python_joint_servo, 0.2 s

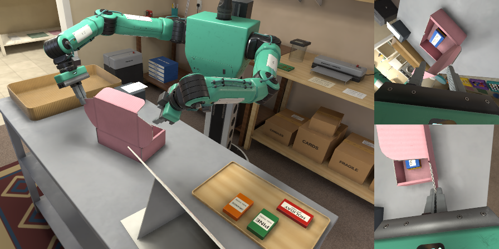R joints 103 31 -107 53 -50 79 -70, 768 -242 1001, 1 44 -90, 100 -4 -1, 2. L joints 86 15 -57 41 109 -100 -33, 756 92 1053, -22 -69 -70, 84 24 -49, 47. Torso joints 561. Base. Camera 1412 531 1528, -75 -38 -55, -49 87 6
right.servo_j([1.793, 0.550, -1.870, 0.933, -0.880, 1.384, -1.226])
right.gripper.move(0.002)
left.servo_j([1.493, 0.269, -1.003, 0.708, 1.907, -1.738, -0.579])
left.gripper.move(0.047)
torso.move(0.561)
base.move(0.000, 0.000, 0.000)

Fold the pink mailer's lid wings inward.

right.servo_j([1.790, 0.549, -1.869, 0.931, -0.879, 1.383, -1.228])
right.gripper.move(0.000)
left.servo_j([1.550, 0.248, -1.108, 0.730, 1.752, -1.698, -0.910])
left.gripper.move(0.050)
